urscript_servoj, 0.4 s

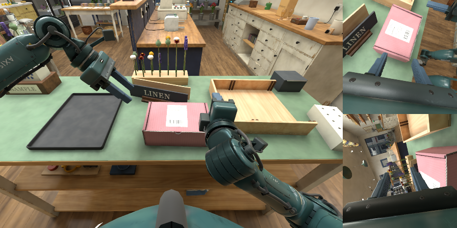R joints 29 21 -53 141 -32 -100 -40, 442 -123 188, 97 -13 -21, -21 4 -98, 50. L joints 79 49 -61 98 -73 79 -35, 488 132 204, 7 -62 -79, -99 -11 0, 59. Torso joints 362. Base. Head 0 42. Camera 113 0 456, 74 0 -67, 0 -100 0
servoj([0.5034, 0.3728, -0.9191, 2.4613, -0.5576, -1.7394, -0.6926]) # right
rq_move(139) # right
servoj([1.3711, 0.8498, -1.0726, 1.7079, -1.2677, 1.3859, -0.6125]) # left
rq_move(117) # left
set_torso([0.362])
set_base([0.000, 0.000, 0.0000])
set_head([0.0010, 0.7395])

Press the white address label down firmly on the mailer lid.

servoj([0.5329, 0.3590, -0.8986, 2.4490, -0.5678, -1.7696, -0.7130]) # right
set_head([0.0036, 0.7387])
